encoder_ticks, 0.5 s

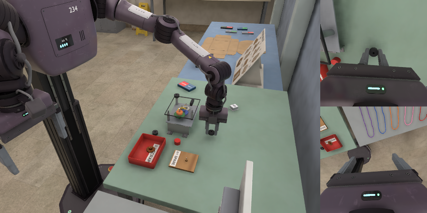R joints -16 127 19 115 -72 31 131, 418 -359 359, 0 0 -100, 0 -100 0, 110. L joints 71 18 -95 37 -68 -2 37, 605 227 37, 0 0 -100, 95 30 0, 26. Torso joints 865. Base. Camera 845 -512 711, -46 68 -58, 85 53 -5
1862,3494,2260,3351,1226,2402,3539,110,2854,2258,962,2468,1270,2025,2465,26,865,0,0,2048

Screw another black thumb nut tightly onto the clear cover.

1862,3494,2260,3351,1226,2403,3539,110,2858,2435,1116,2785,1130,1900,3192,0,864,0,0,2048
